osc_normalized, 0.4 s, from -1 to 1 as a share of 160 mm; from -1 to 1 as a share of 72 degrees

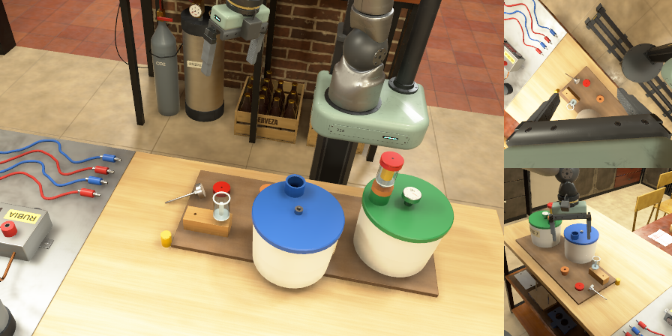R 379 -297 321, 2 -17 -99, -78 62 -12, 110. Base. Camera 1197 -130 803, -73 -9 -68, -18 98 6

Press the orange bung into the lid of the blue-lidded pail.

[0.000, 0.000, 0.000, 0.000, 0.000, 0.000, -1.00, -0.006, 0.628, -0.002]
